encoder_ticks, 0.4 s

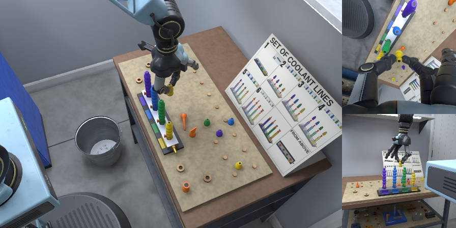R joints -31 25 -31 120 25 36 -39, 621 59 230, 6 4 -100, 93 36 7, 11, tips 0 -18 175, 30 112 167, 0 16 177, -30 112 167. Torso joints 582. Base. Camera 297 -450 957, 30 47 -83, 84 -54 0
1695,2338,1697,3415,2336,2462,1608,11,0,-18,175,30,112,167,0,16,177,-30,112,167,582,0,0,2048

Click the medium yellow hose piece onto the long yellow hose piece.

1727,2284,1654,3484,2319,2453,1550,0,0,-4,170,30,108,170,0,-5,168,-30,108,169,582,0,0,2048
